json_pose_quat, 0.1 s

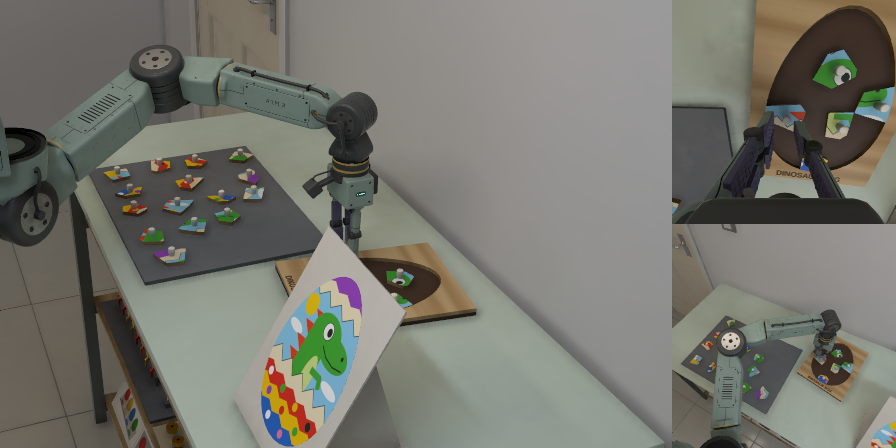R 780 -70 882, 0 0 -100, 3 -100 0, 25. Base. Camera 126 -1505 1766, 35 81 -47, 92 -39 2
{"arm": {"position": [0.780, -0.070, 0.882], "rotation": [0.000, -1.000, -0.014, 0.000], "gripper": 0.025}, "base": [0.000, 0.000, 0.000]}

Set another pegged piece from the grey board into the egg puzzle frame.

{"arm": {"position": [0.766, -0.043, 0.899], "rotation": [0.000, -1.000, 0.026, 0.000], "gripper": 0.028}}
